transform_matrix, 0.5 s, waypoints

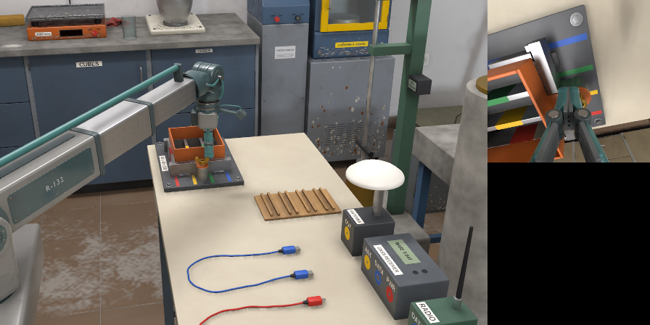R 578 595 91, 0 0 -100, -23 -97 0, 0. Base. Camera 340 -971 804, 19 88 -43, 98 -21 0
matrix: 0.974 -0.227 -0.001 0.578 -0.227 -0.974 0.000 0.595 -0.001 0.000 -1.000 0.091; gripper: 0.000
base: 0.000 0.000 0.000

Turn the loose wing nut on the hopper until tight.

matrix: 0.977 0.211 0.000 0.531 0.211 -0.977 0.004 0.582 0.001 -0.004 -1.000 0.091
